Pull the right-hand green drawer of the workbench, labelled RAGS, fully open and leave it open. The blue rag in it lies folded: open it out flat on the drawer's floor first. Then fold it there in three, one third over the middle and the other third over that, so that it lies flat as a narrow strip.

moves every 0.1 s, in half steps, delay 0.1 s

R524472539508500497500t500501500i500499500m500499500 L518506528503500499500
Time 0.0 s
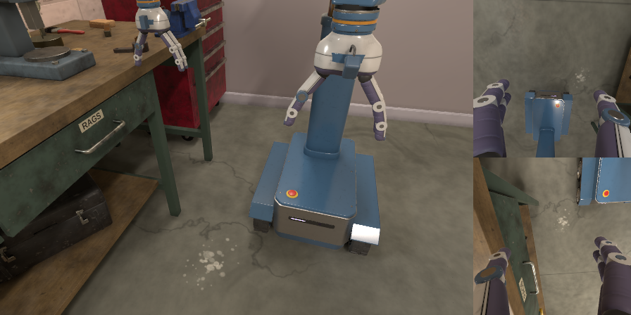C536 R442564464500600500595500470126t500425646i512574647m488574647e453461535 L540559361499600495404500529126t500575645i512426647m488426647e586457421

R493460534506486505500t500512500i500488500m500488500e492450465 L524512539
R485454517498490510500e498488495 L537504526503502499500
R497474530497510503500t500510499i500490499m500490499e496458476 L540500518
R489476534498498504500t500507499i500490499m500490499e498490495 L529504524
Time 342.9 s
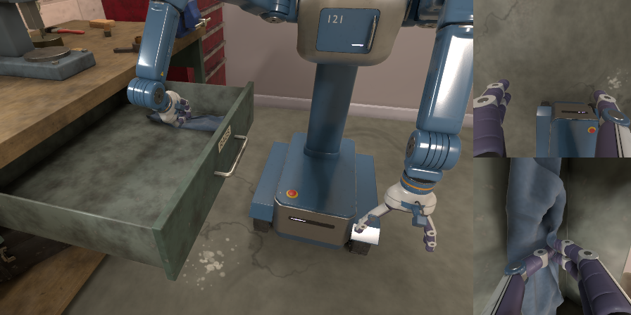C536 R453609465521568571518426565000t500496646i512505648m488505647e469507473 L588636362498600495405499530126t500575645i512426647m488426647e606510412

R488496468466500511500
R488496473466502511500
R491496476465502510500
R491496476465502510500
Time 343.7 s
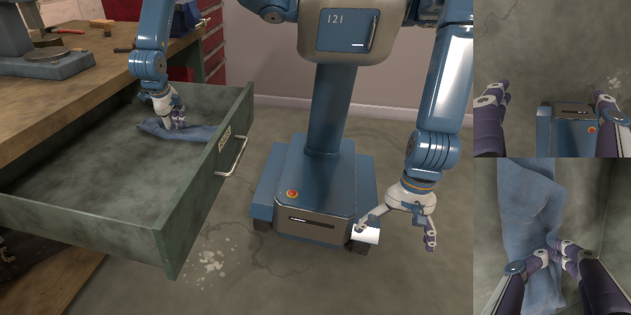C536 R450609451510593535525463590000t500496646i512506648m488505647e465497488 L588636362498600495405499530126t500575645i512426647m488426647e606510412

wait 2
Rt500509495i500491495m500494497
Rt500494499i500505498m500507499
Rt500478500i500520499m500521500
R498498508t500472500i500524499m500525500
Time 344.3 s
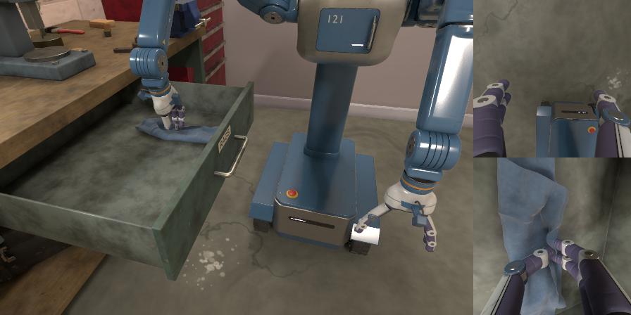C536 R450609450509594533525466591000t500496645i512506647m488506646e465497490 L588636362498600495405499530126t500575645i512426647m488426647e606510412

Rt500471501i500521500m500520500
Rt500474502i500511500m500510500
Rt500477502
Rt500478502i500501500
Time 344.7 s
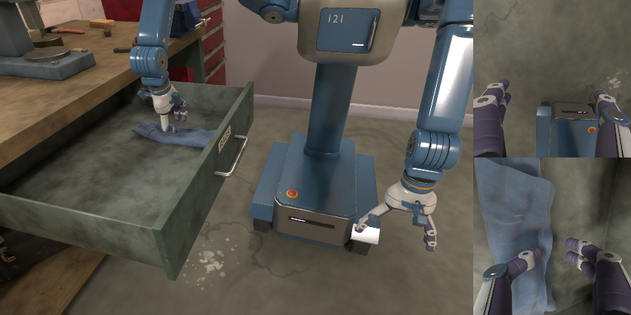C536 R450608450509594532526466591037t500476642i512530647m488530646e465497490 L588636362498600495405499530126t500575645i512426647m488426647e606510412

R499504511t500479503
R500502515t500480503
R501498518t500482503
R501492518t500484503
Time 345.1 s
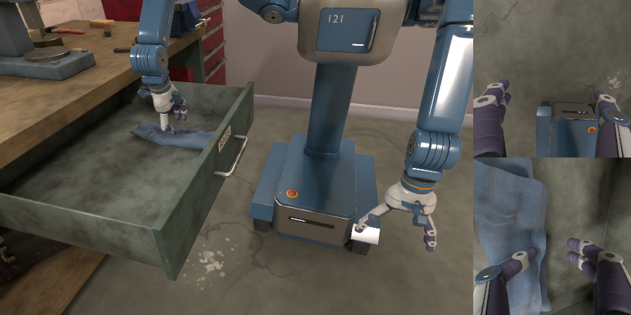C536 R450607450509594532526467591046t500468643i512531647m488531647e465496492 L588636362498600495405499530126t500575645i512426647m488426647e606510412

R501482518
R501472516t500491502
R505460509496502500500t500498502
R513448501486502502500t500511500
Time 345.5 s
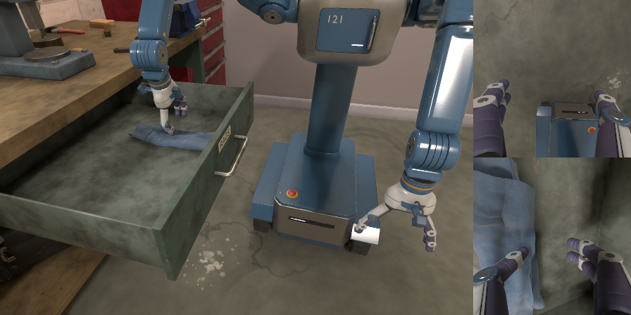C536 R450604452509594532526467591060t500453646i512531647m488531647e464495496 L588636362498600496405499530126t500575645i512426647m488426647e606510412

R519442493480500506500t500514499
R520438489475500506500t500512499
R521442488475500506500t500506499
R518452490478502505500
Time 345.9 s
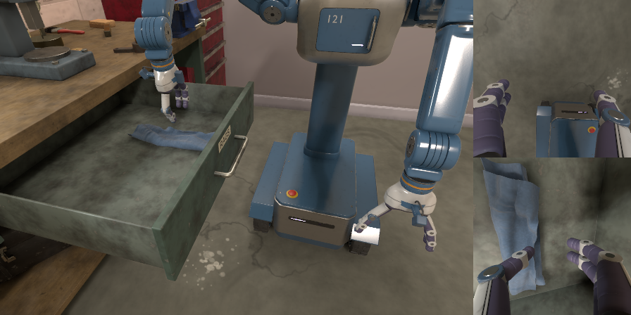C536 R454592447505599516527483595047t500466646i512531647m488531647e463492512 L588636362498600496405499530126t500575645i512426647m488426647e606510412

R512466497485502504500
R507482503493500501500
R502496510498500499500
hold
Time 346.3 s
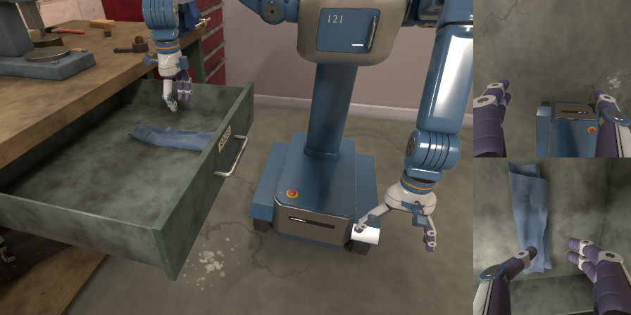C536 R456586445502600507527493596046t500468646i512531647m488531647e462492517 L588636362498600495405499530126t500575645i512426647m488426647e606510412

hold
R514508498500500500500
R529520485497500501500
R544530472497500503500
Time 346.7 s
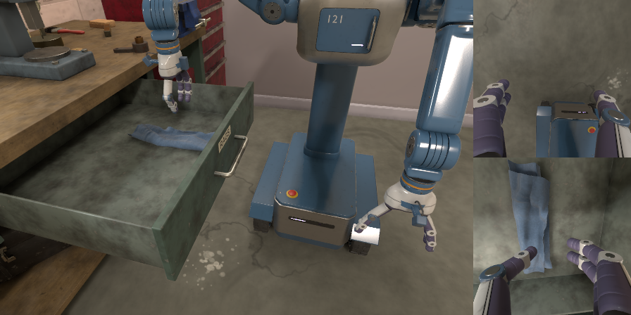C536 R457587444502600506527493596046t500468645i512531647m488531647e463491516 L588636362498600495405500530126t500575645i512426647m488426647e606510412

R549536465495500502500
R553538461493500501500
R551538460
R550540463494500499500
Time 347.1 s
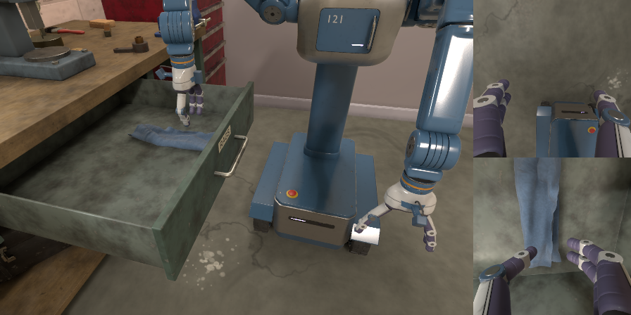C536 R466594435501600504527496596046t500468645i512531647m488531647e472483499 L588636362498600495405499530126t500575645i512426647m488426647e606510412

R544540467494500499500
R528540482
R511538494
R502536505
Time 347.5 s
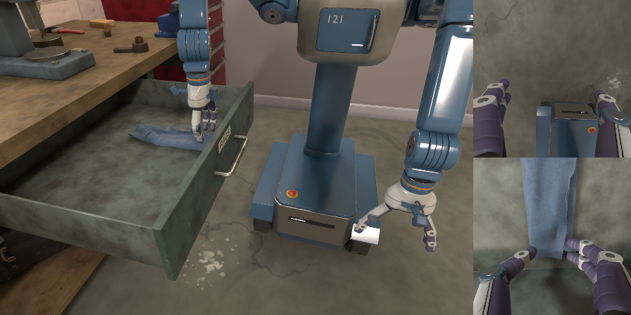C536 R475603428500600501527499596046t500468645i512531647m488531647e482481482 L588636362498600495405499530126t500575645i512426647m488426647e606510412

R498530508
R499518506
R499502506
R498482508
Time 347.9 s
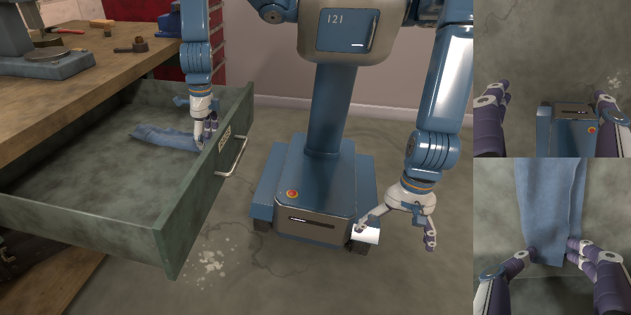C536 R475609427501600500527499596046t500468645i512531647m488531647e481484478 L588636362498600495405499530126t500575645i512426647m488426647e606510412

R493466510
R473464516
R453476520
R451498521
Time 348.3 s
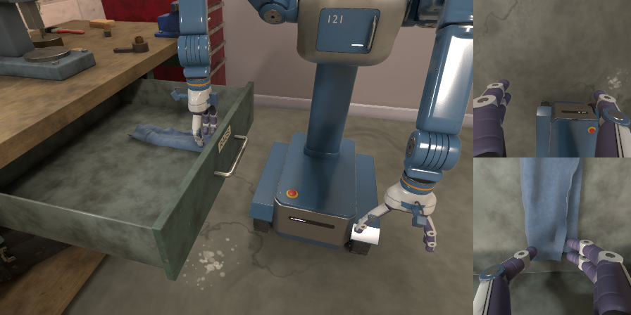C536 R474604428501600500527500596046t500468645i512531647m488531647e480482483 L588636362498600496405499530126t500575645i512426647m488426647e606510412

R463518518
R483528514
R496528509
R500518509
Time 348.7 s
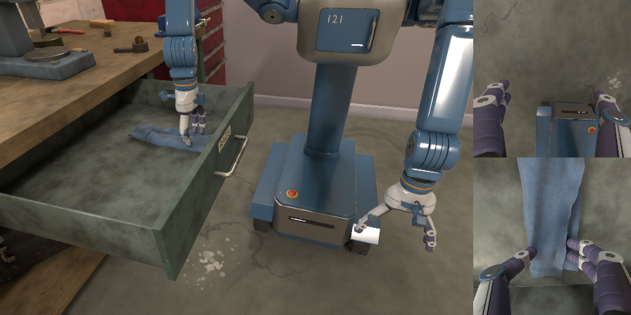C536 R466607430501600500527500596046t500468645i512531647m488531647e473487487 L588636362498600495405499530126t500575645i512426647m488426647e606510412

R498502508
R500482509
R495466511
R475462517
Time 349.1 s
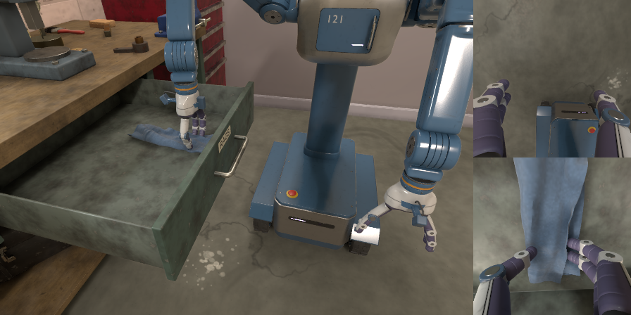C536 R466608430501600500527500596046t500468645i512531647m488531647e473488486 L588636362498600495405499530126t500575645i512426647m488426647e606510412

R454474523
R452498524
R463518518
R481528513
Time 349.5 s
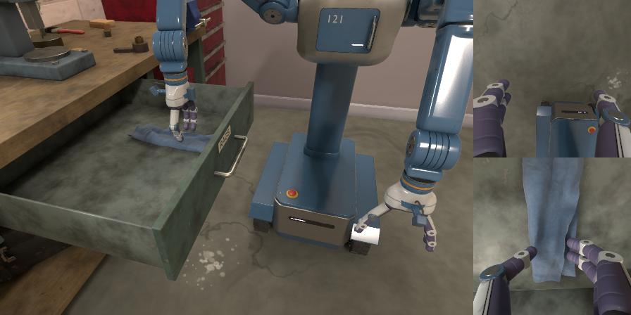C536 R458604433501600500527500596046t500468645i512531647m488531647e467491495 L588636362498600495405499530126t500575645i512426647m488426647e606510412

R495528511
R500516509
R500502509
R499478511
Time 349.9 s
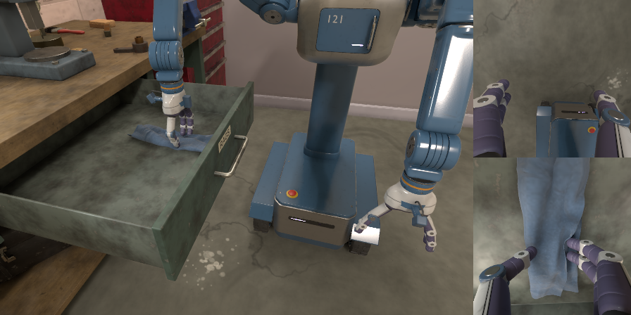C536 R456609433501600500527500596046t500468645i512531647m488531647e467492493 L588636362498600495405499530126t500575645i512426647m488426647e606510412

R492460512
R464462521
R437478531
R433500531
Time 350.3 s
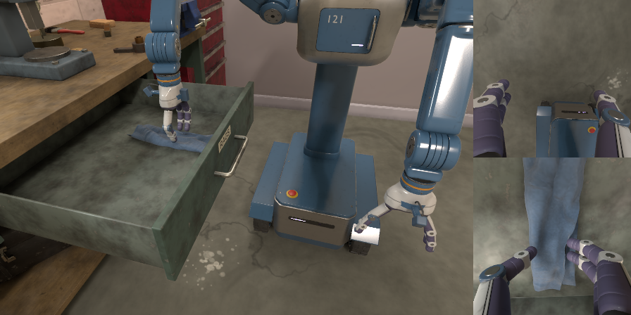C536 R451603434501600500527500596046t500468645i512531647m488531647e463494501 L588636362498600496405499530126t500575645i512426647m488426647e606510412

R445516528
R471526520
R492530514
R500520509
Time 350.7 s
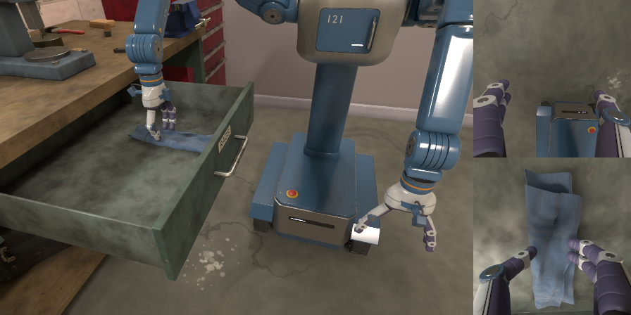C536 R442607438501600500527500596046t500468645i512531647m488531647e460498503 L588636362498600495405499530126t500575645i512426647m488426647e606510412

hold
hold
R502482510
R502464510
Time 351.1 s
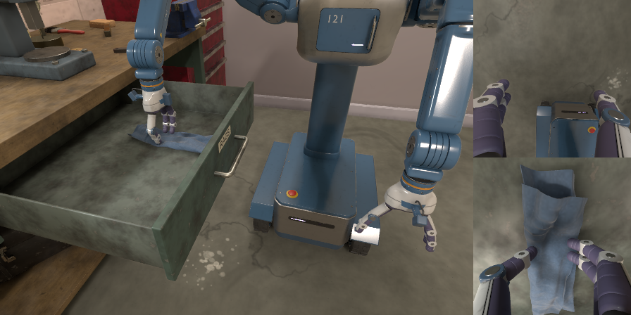C536 R442609438501600500527500596045t500468645i512531647m488531646e461499501 L588636362498600495405499530126t500575645i512426647m488426647e606510412

R509446509
R516438508
R526434505
R531434503
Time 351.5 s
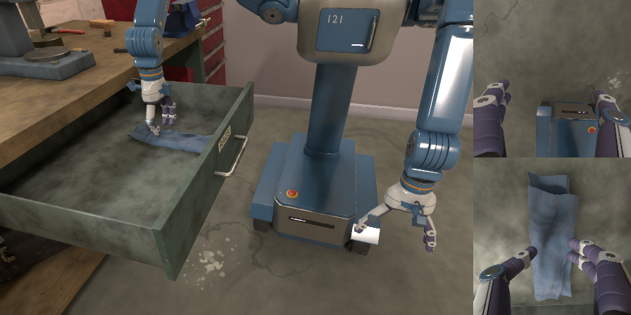C536 R444598437500600500527500596046t500468645i512531647m488531647e462494507 L588636362498600495405499530126t500575645i512426647m488426647e606510412

R531440503
R526450505
R515470507
R505488509
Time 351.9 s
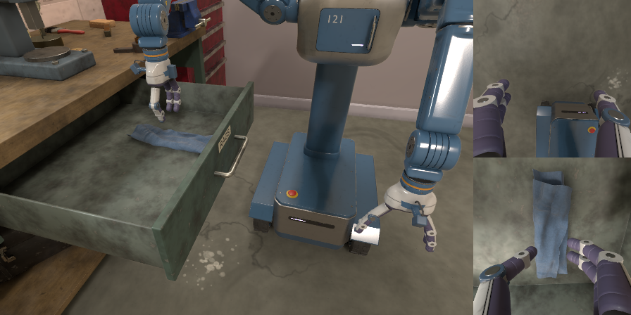C536 R449588436500600500527500596046t500468645i512531647m488531647e465490509 L588636362498600495405499530126t500575645i512426647m488426647e606510412

hold
hold
hold
R487508514500502500500t500506500i500494500m500494500
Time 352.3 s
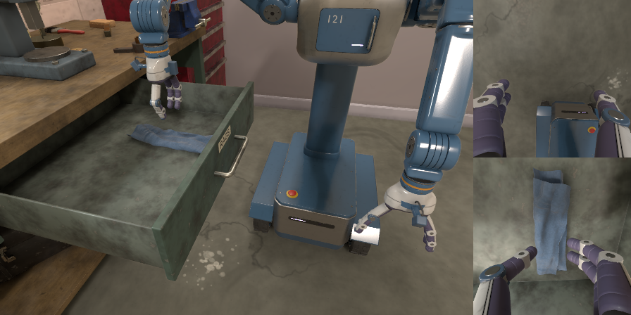C536 R450587436501600500527500596046t500468645i512531647m488531647e465489509 L588636362498600495405499530126t500575645i512426647m488426647e606510412

R471520520497504501500t500512500i500488500m500488500
R453532527497504501500t500512500i500488500m500488500
R442538531498504499500t500511500i500489500m500489500
R437542531500506500500t500508497i500493498m500494498
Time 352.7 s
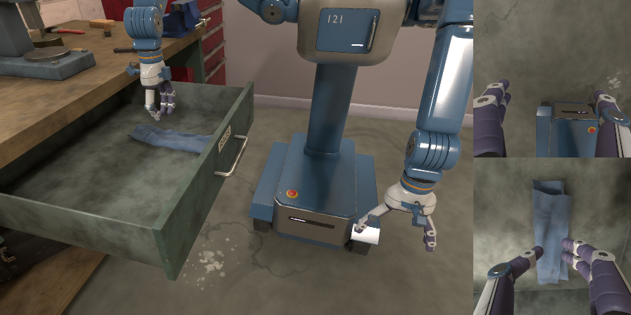C536 R443592438500600499529501596024t500479645i512520647m488520647e462494511 L588636362498600495405499530126t500575645i512426647m488426647e606510412

R440540530499506502500t500504500i500496500m500496500
R451532526t500508497i500493498m500493498
R468522523499502502500t500517493i500486495m500486495
R485518517499502502500t500502500i500498500m500498500
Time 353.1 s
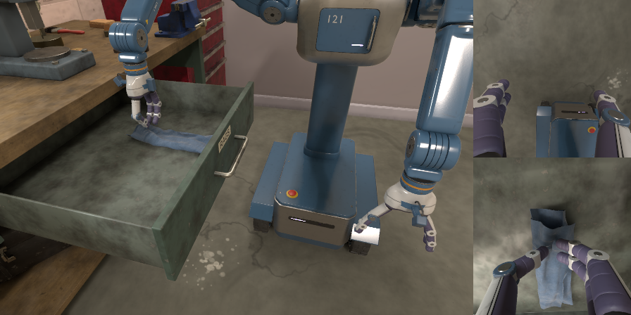C536 R431601441500600498532502595006t500489643i512512645m488512645e458502513 L588636362498600495405499530126t500575645i512426647m488426647e606510412

R497520512t500492503i500505502m500505502
R502522510t500489505
R504522511
R504520511t500498501
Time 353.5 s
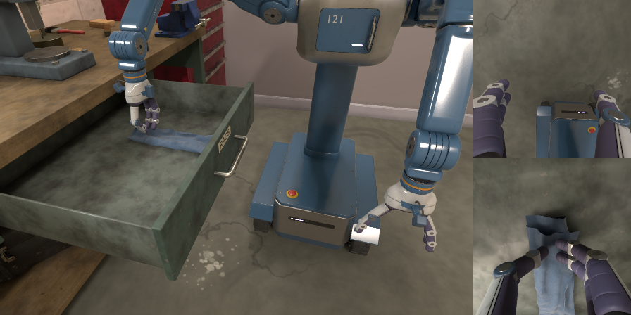C536 R430606442500600498532502595011t500485645i512513646m488514646e457504511 L588636362498600495405499530126t500575645i512426647m488426647e606510412

R503518512
R501510512
hold
R504500511m500500501
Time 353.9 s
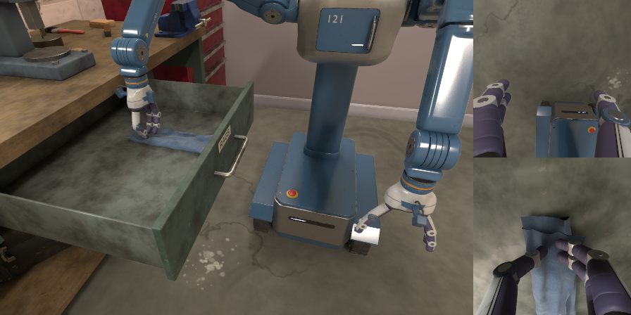C536 R430609442499600498532503595012t500485645i512514646m488514646e457505509 L588636362498600495405499530126t500575645i512426647m488426647e606510412

Ri500501501
Rt500493500i500508501m500507501
R503500508t500478500i500523501m500522501
R505500504t500467499i500535499m500535499
R505500503t500469497i500535498m500535498
R506502501501500498500t500486499i500527497m500527497
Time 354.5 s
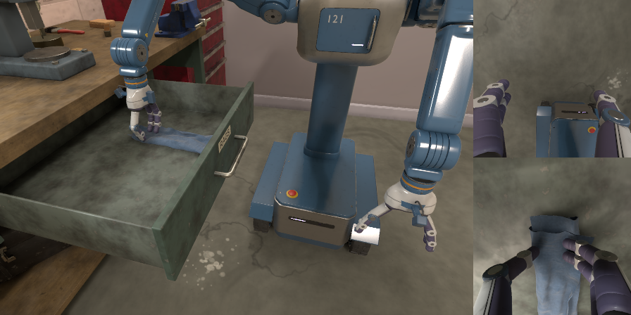C536 R430609441499600498532502595047t500465646i512530646m488530647e457504507 L588636362498600495405499530126t500575645i512426647m488426647e606510412

R506500501t500501500i500516497m500517497
R506498501t500507502i500507499m500508499
R505496503500502500500t500506501i500500501m500501500
R504496502i500495502m500496502
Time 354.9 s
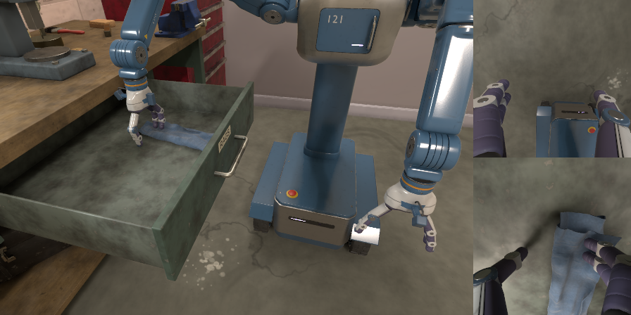C536 R430609439500600498532502595085t500455645i512557643m488556644e458503504 L588636362498600495405499530126t500575645i512426647m488426647e606510412

R504496500i500492502m500490502
R504496500500500500500i500490502m500487502
R504498500i500489502m500487502
R504498500500500500500i500490501m500489501
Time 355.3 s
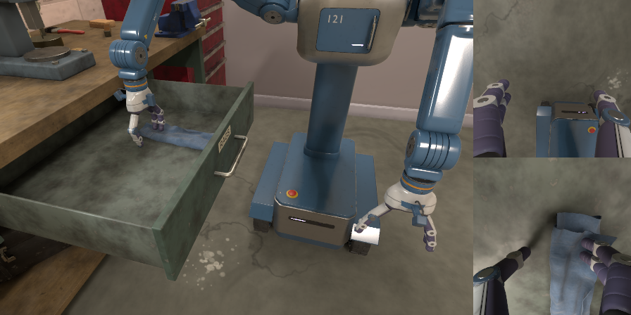C536 R431609437500600499533501595075t500457645i512551645m488549646e459502501 L588636362498600495405499530126t500575645i512426647m488426647e606510412

R504500500i500491501m500491501
R503500499i500493500m500493500
R503500499
R504500500m500497500
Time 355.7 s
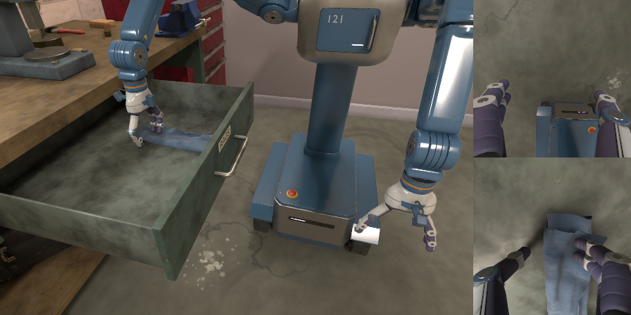C536 R431609436500600499532500595065t500457645i512541646m488539647e460501498 L588636362498600495405499530126t500575645i512426647m488426647e606510412

hold
R504500506i500500501m500500501
hold
Ri500501501m500501500
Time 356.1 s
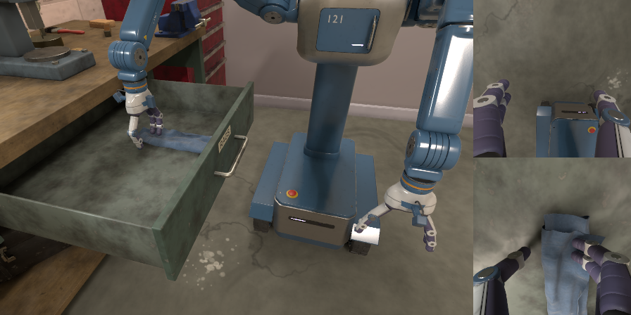C536 R431609434500600499532501595063t500457645i512539647m488538647e461501496 L588636362498600495405499530126t500575645i512426647m488426647e606510412

R502498510t500506500i500493500m500493500
R502482510t500512500i500488500m500489500
R504462511t500512500m500494500
R517446512500500500500t500505500i500495500m500494500
R533440515500498500500t500505500i500497500
